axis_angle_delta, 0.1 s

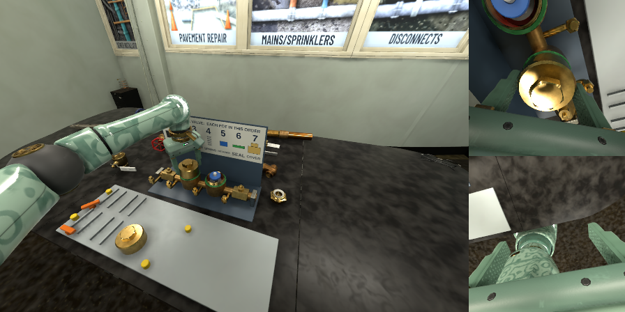R 339 -285 408, 0 -1 -100, -25 -97 0, 110. L 661 221 117, 1 0 -100, -68 73 -1, 73. Base. Head 6 36. Camera 216 9 500, 80 8 -59, 10 -100 0

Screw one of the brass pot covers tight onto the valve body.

right position: 0.0 0.0 0.0
left position: 0.0 -0.1 0.0; rotation: 0.08 0.41 -0.91 1.9; gripper: 6.0
base: 0.0 0.0 0.0
